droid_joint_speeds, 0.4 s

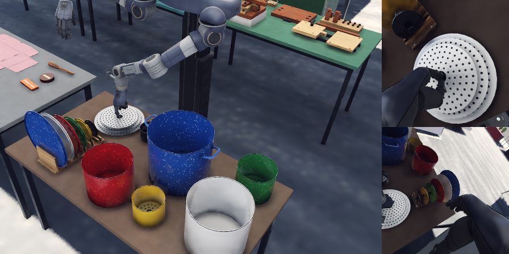R joints 88 97 -65 91 112 -89 -26, 403 -404 521, -12 -8 -99, 81 57 -14, 96, tips 15 -12 123, 21 106 124, 4 106 125, -13 107 122, -28 104 102. L joints -39 62 -104 46 70 -66 94, 275 -202 73, -50 7 -87, -87 -5 49, 22, tips 23 -76 100, 22 -111 122, 4 -113 124, -10 -38 59, -21 -37 54. Torso joints 670. Base. Camera 1435 1059 1345, -63 -44 -64, -60 80 5

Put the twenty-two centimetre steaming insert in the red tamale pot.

[0.00, 0.00, 0.00, 0.00, 0.00, 0.00, 0.00, 0.00, 0.000, 0.000, 0.000, 0.000, 0.000, 0.000, 0.000, 0.000, 0.000, 0.000, 0.000, 0.000, 0.000, 0.000, 0.000, -0.02, -0.02, 0.01, -0.04, 0.00, 0.02, -0.01, 0.78, 0.000, 0.000, 0.000, 0.000, 0.000, 0.000, -0.005, 0.000, 0.003, 0.000, 0.000, 0.000, 0.000, 0.000, 0.000, 0.000, 0.000, 0.000, 0.000]
